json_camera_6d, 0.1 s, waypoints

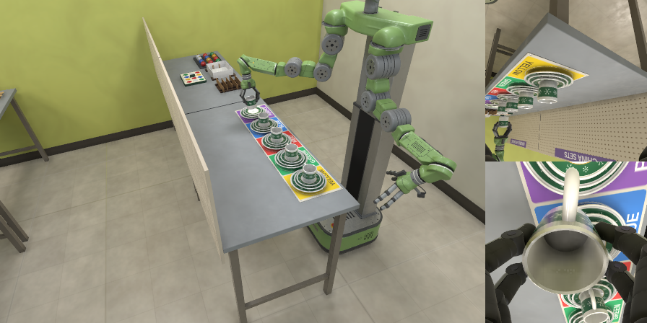R 54 -399 2044, 17 84 51, 96 -25 9, 52, tips 19 -34 146, 18 34 147, -18 33 146, -18 -35 147. L 592 124 1318, -51 40 76, -54 54 -64, 126, tips 19 101 127, 18 -102 129, -18 -102 128, -18 102 129. Base. Camera 1919, -7 -79 -61
{"right": {"position": [0.054, -0.399, 2.044], "rotation": [-0.199, -0.473, 0.858, 0.964, -0.251, 0.086], "gripper": 0.052, "thumb": [0.019, -0.034, 0.146], "index": [0.018, 0.034, 0.147], "middle": [-0.018, 0.033, 0.146], "ring": [-0.018, -0.035, 0.147]}, "left": {"position": [0.592, 0.124, 1.318], "rotation": [0.668, 0.742, 0.060, -0.543, 0.541, -0.642], "gripper": 0.126, "thumb": [0.019, 0.101, 0.127], "index": [0.018, -0.102, 0.129], "middle": [-0.018, -0.102, 0.128], "ring": [-0.018, 0.102, 0.129]}, "base": [0.000, 0.000, 0.000]}

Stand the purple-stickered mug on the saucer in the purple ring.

{"right": {"position": [0.065, -0.435, 2.105], "rotation": [-0.327, -0.501, 0.801, 0.936, -0.287, 0.202], "gripper": 0.037, "thumb": [0.019, -0.019, 0.143], "index": [0.018, 0.012, 0.140], "middle": [-0.018, 0.012, 0.141], "ring": [-0.018, -0.012, 0.140]}, "left": {"position": [0.592, 0.125, 1.318], "rotation": [0.668, 0.741, 0.060, -0.543, 0.541, -0.642], "gripper": 0.126, "thumb": [0.019, 0.101, 0.127], "index": [0.018, -0.102, 0.128], "middle": [-0.018, -0.102, 0.128], "ring": [-0.018, 0.103, 0.128]}, "base": [0.001, 0.000, 0.000]}
